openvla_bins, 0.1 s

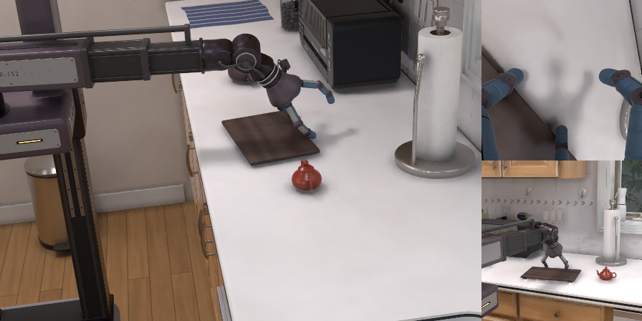R 175 -107 1969, 67 57 48, 59 -1 -81, 104, tips 0 -60 147, 51 30 147, -52 30 146. Camera 819, -6 -90 -44

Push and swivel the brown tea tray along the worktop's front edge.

119 129 127 128 133 130 188 128 128 128 128 128 128 128 128 128
